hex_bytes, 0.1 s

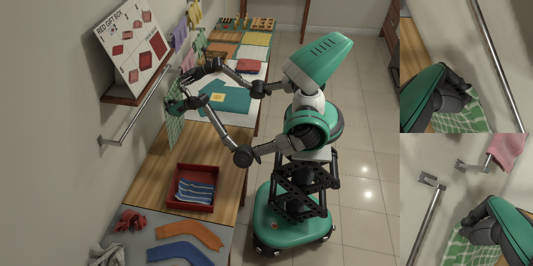R -160 925 1439, -86 20 -48, -32 51 80, 0, tips 16 44 124, 22 52 126, 6 48 124, -13 47 122, -28 49 109. L -217 925 1231, -51 20 84, 68 -51 53, 0, tips 14 -46 123, 23 -51 126, 4 -48 126, -13 -47 122, -28 -49 109. Base. Camera 1303, -4 68 73, 100 6 0

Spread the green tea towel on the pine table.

800800800800800800FFF800800800800800800800800800800800800800800800800800800800800800FFF800800800800800800800800800800800800800800800800800800
